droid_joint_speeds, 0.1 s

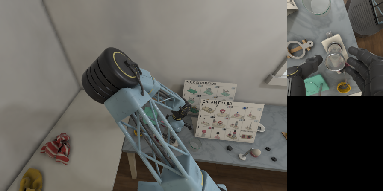R joints -56 48 -64 136 71 46 150, 502 25 946, -1 1 -100, -85 52 1, 65, tips 0 -46 176, 30 42 178, 0 43 178, -30 42 178. Torso joints 580. Base. Camera 23 206 1737, 73 2 -68, 3 -100 0

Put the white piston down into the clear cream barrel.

[-0.07, -0.07, -0.10, 0.00, -0.13, 0.04, 0.09, 0.57, 0.000, 0.000, 0.000, 0.000, 0.000, 0.000, 0.000, 0.000, 0.000, 0.000, 0.000, 0.000, 0.000, 0.000, 0.000, 0.00]
